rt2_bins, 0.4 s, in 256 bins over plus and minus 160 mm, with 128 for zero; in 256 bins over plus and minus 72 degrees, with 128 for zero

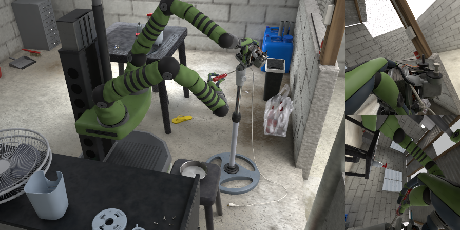R 601 127 843, 27 96 -1, -86 24 45, 11, tips 6 34 146, 23 51 142, 7 69 143. L 744 260 939, 29 38 -88, -45 -75 -48, 84, tips 15 8 143, 23 -95 143, 5 -86 143. Camera 788 -1491 1712, -23 79 -56, 96 26 -3

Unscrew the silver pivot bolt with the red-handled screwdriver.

0 122 132 131 177 191 144 255 128 128 128 128 128 128 128 128 128 128 128 128 128 128 128 107 128 128 128 128 128 128 128 128 128
